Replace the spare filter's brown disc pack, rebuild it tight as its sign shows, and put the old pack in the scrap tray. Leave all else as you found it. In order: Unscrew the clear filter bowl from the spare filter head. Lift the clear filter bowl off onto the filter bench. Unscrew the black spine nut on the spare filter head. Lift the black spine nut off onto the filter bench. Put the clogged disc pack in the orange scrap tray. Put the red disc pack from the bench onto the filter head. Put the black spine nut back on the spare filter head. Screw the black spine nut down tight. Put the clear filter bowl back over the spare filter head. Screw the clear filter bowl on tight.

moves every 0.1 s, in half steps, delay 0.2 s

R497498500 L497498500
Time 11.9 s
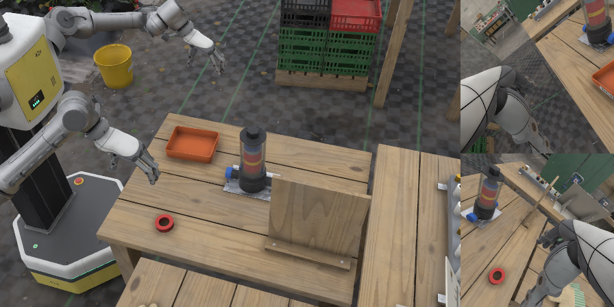C547 R438722447500600500596500473104t509490633i525612635m507613635r489613631e349701403 L476744588500600500404500527104t509510633i525388635m506387635r489387631e417737665

hold
Lr500511501
Lr499545493
Li501500500r499563468
Lr500554443
Lr501525449
Lr501505472
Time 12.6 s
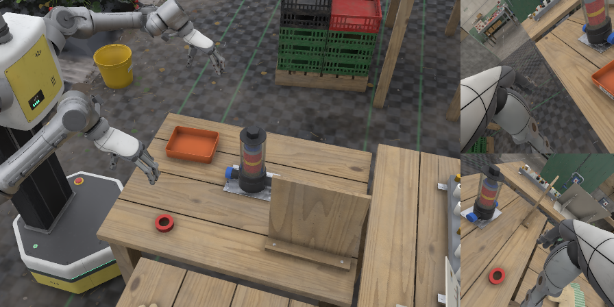C547 R438722447500600500596500473104t509490633i525612635m507613635r489613631e349701403 L476745588500600500404500527104t509510633i525388635m506387635r488443612e417737665

hold
hold
hold
Rr500489501
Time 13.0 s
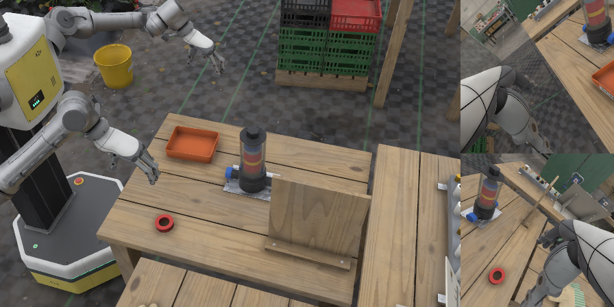C547 R438722447500600500596500473104t509490633i525612635m507613635r489613631e349701403 L476745588500600500404500527104t509510633i526388635m506387635r489457572e417737665

Rr499455493
Ri501500500r499437468
Rr500446443
Rr501475449
Rr501495472
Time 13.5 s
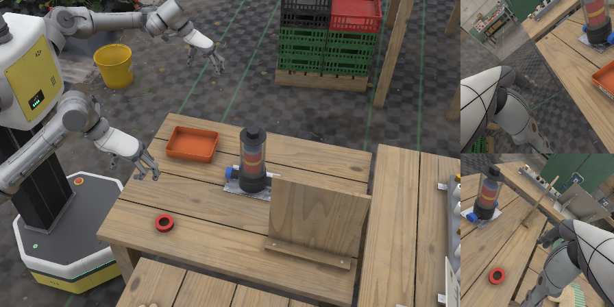C547 R438722447500600500596500473104t509490633i526612635m507613635r488548600e349701403 L476745588500600500404500527104t509510633i526388635m506387635r489457572e417737665

hold
hold
R499494502 L499494502
R499480502e504484501 L499480502e503484497
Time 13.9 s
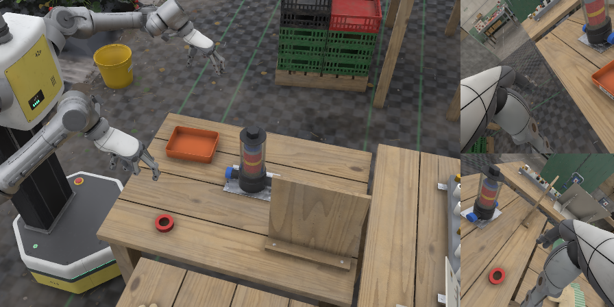C547 R438722447500600500596500473104t509490633i526612635m507613635r489543572e349701403 L476745588500600500404500527104t509510633i526388635m506387635r489457572e417737665

R497462500e504468501 L497462500e503466497
R497450500e504458501 L497450500e503456497
R496448502e506456502 L497448500e504454495
R497450500e504456501 L499452502e503454497
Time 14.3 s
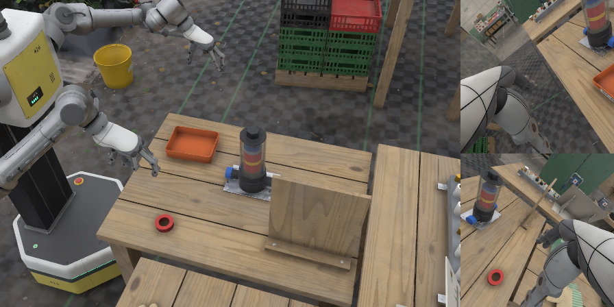C547 R438715447500600500596500473104t509490633i526612635m507613635r489543572e350695403 L476737588500600500404500527104t509510633i526388635m506387635r489457572e417731665

R499458502e502460501 L499458502e501458498
R499470502e502466501 L497470500e498468499
L497486500e498484499
hold
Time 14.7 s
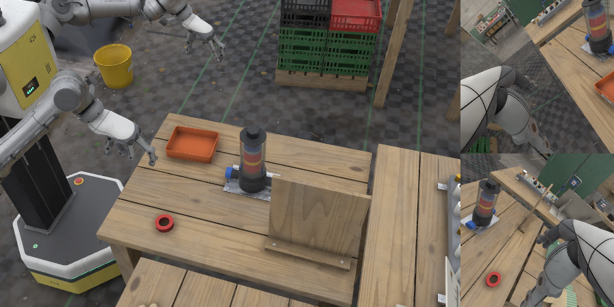C547 R438705447500600500596500473104t509490633i526612635m507613635r489543572e350686403 L476728588500600500404500527104t509510633i526388635m506387635r489457572e417721665

hold
hold
hold
L498486509503508505500
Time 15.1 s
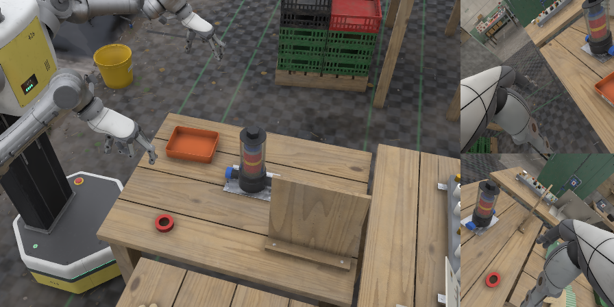C547 R438706447500600500596500473104t509490633i526612635m507613635r489543572e350685403 L476728588500600500404500527104t509510633i526388635m506387635r489457572e417721665

L500474516507516511500
L502464520510520513500
L504460524510522516500
L504458524510524516500e515438504
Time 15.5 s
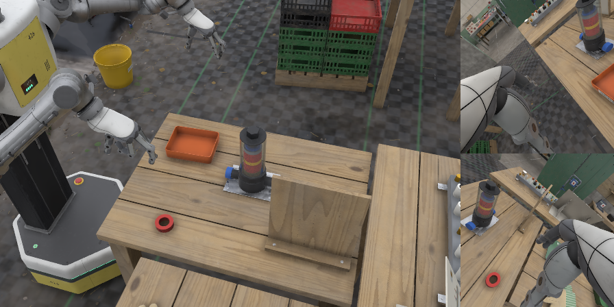C547 R438705447500600500596500473104t509490633i526612635m507613635r489543572e350685403 L476724591493600505407492536104t509510633i526388635m506387635r489457572e419715666

L503458525512526517500e512428507
L503458525512526517500e513430500
L501458524510526516500e511428499
L501458524510524516500e512432494
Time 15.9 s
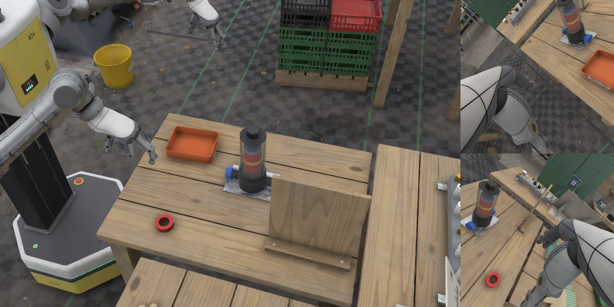C547 R438705447500600500596500473104t509490633i526612635m507613635r489543572e349685403 L477715597482597517418476552104t509510633i526388635m506387635r489457572e421701667

L502460522510522516500e513440490
L502466517508518512500
L500476513507514508500
Re506504502 L498490509503508505500e506484492
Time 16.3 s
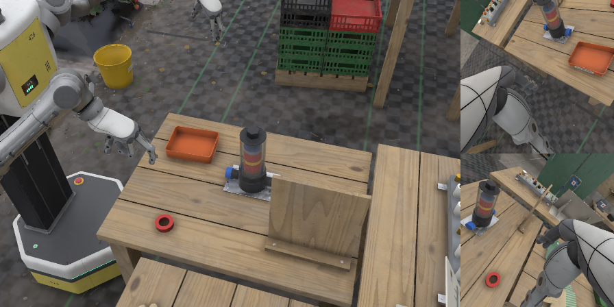C547 R438705447500600500596500473104t509490633i526612635m507613635r489543572e350685403 L478707602475593528431463563104t509510633i526388635m506387635r489457572e423688666

hold
hold
hold
hold
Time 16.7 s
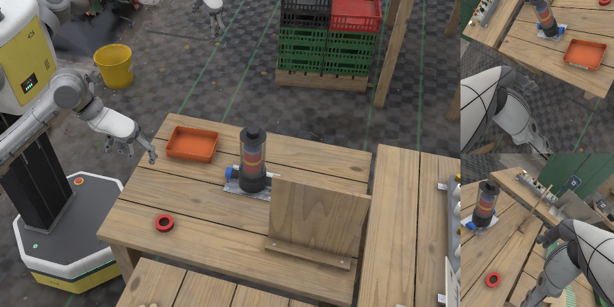C547 R438705447500600500596500473104t509490633i526612635m507613635r489543572e350685403 L478706603474592530435460564104t509510633i526388635m506387635r489457572e423686666

hold
L497496500
L494496501
hold
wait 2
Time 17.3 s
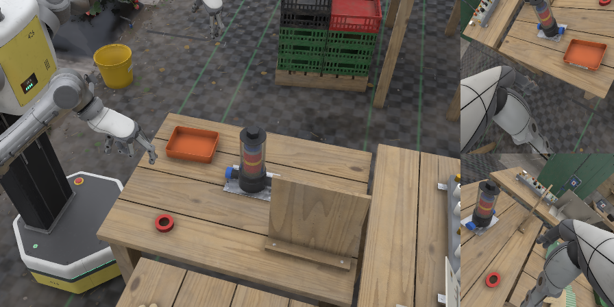C547 R438705447500600500596500473104t509490633i526612635m507613635r489543572e350685403 L477706603474592530435460564104t509510633i526388635m506387635r489457572e423686666

B500501499
B500504496
B499509491
B498515487
B498520482
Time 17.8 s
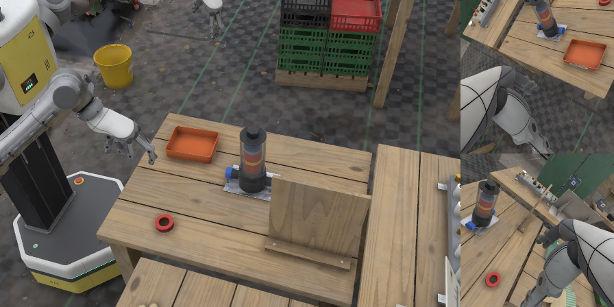C547 R437706446500600500596500472104t509490633i526612635m507613635r489543572e348685404 L478706602474592530435460565104t509510633i526388635m506387635r489457572e425686666

B498524478
B498528474
B498533469
L499498502 B498537465
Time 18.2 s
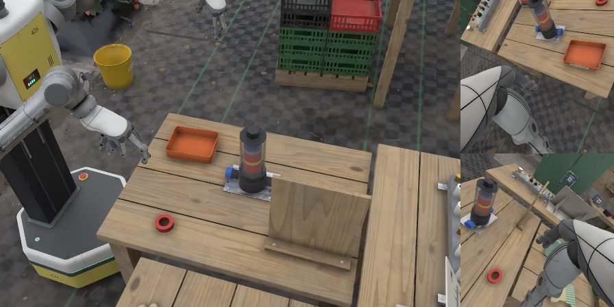C547 R432705449500600500594500467104t509490633i526612635m507613635r489543572e340685412 L482706602476592532439460569104t509510633i526388635m506387635r489457572e434686668

B498541461
B497545458
B497549454
B497553450
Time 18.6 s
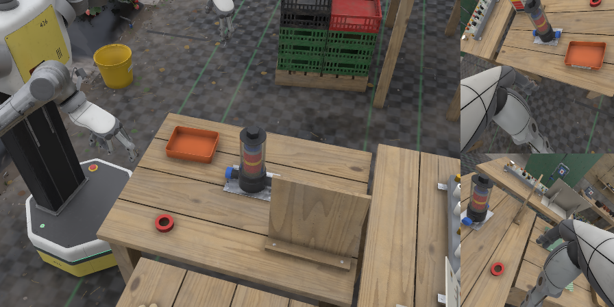C547 R424705452500600500590500456104t509490633i526612635m507613635r489543572e327685427 L490705598480592534447460575104t509510633i526388635m506387635r489457572e451685670

B497556448
B497559445
B497562442
B497565440
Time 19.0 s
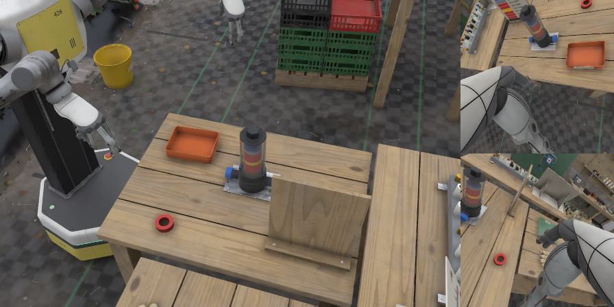C547 R412705459500600500582500443104t509490633i526612635m507613635r489543572e312685450 L501705593485592537459460582104t509510633i526388635m506387635r489457572e474686670

B498567438
B498568436
B497570434
B497572433
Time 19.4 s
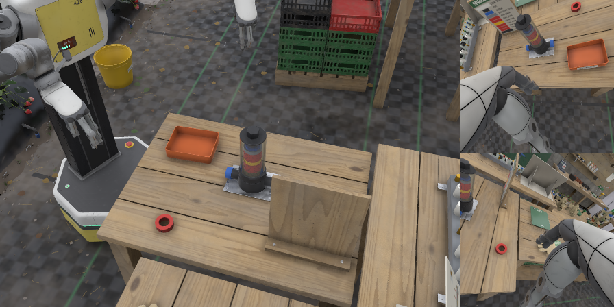C547 R400705470500600500570500428104t509490633i526612635m507613635r489543572e300685480 L512705585492592539476460589104t509510633i526388635m506387635r489457572e501686665

B497573432
B498573431
B498573431
B497574431
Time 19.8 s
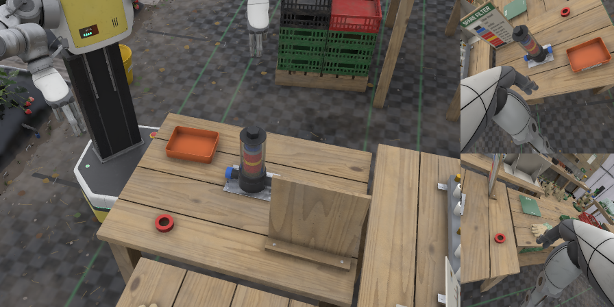C547 R389705484500600500553500415104t509490633i526612635m507613635r489543572e293685515 L523705573501592540495460592104t509510633i526388635m506387635r489457572e528686654

B497573432
B498572433
B498571434
B497570434
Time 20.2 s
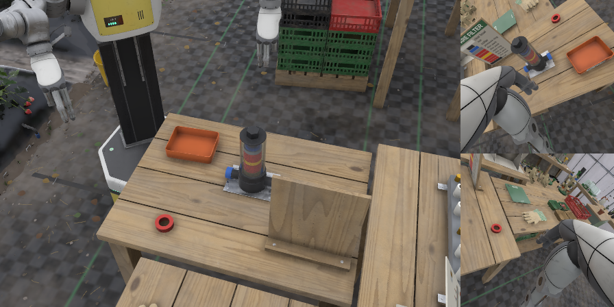C547 R381705500500600500534500406104t509490633i526612635m507613635r489543572e294685550 L531705559509592539514460591104t509510633i526388635m506387635r489457572e553686637

B497568436
B497567437
B497565440
B497562442
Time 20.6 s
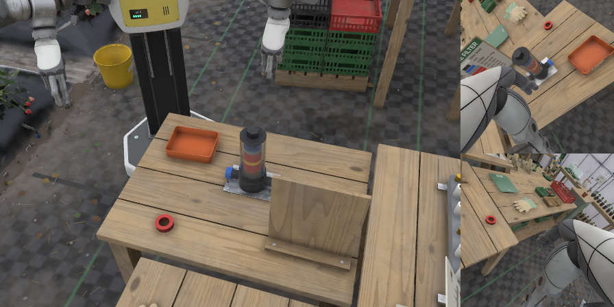C547 R377705517500600500515500401104t509490633i526612635m507613635r489543572e302685583 L536706545516592536532460586104t509510633i526388635m506387635r489457572e573686617

B498559445
B498556447
B497552451
B497549454
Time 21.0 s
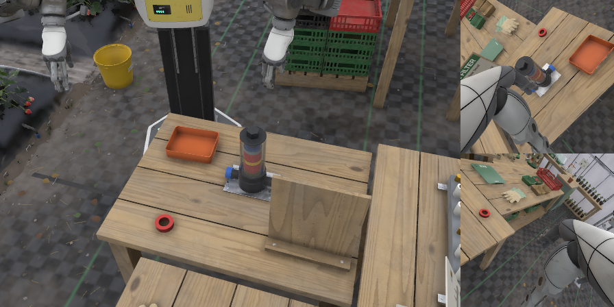C547 R377705531500600500497500400104t509490633i526612635m507613635r489543572e314685609 L538706531523592533547460579104t509510633i526388635m506387635r489457572e586686596

B497546458
B497541461
B498537465
B498533469
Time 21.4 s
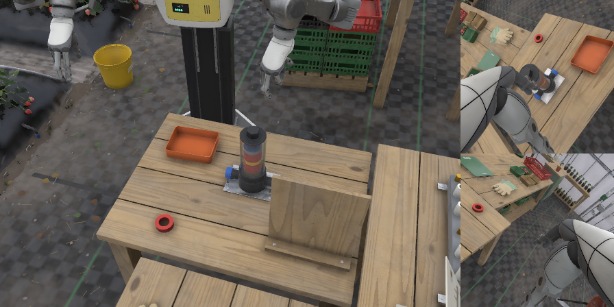C547 R378705543500600500484500401104t509490633i526612635m507613635r489543572e326685628 L537706521527592529557460572104t509510633i526388635m506387635r489457572e594685579

B498528474
B498523478
B498519482
B499514486
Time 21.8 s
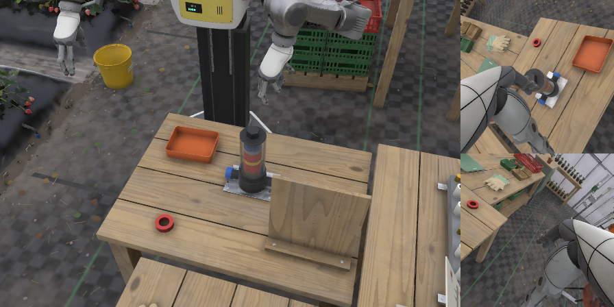C547 R380705550500600500475500403104t509490633i526612635m507613635r489543572e334685639 L536706514529592527563460566104t509510633i526388635m506387635r489457572e598685568

B499509491
B500504496
hold
hold
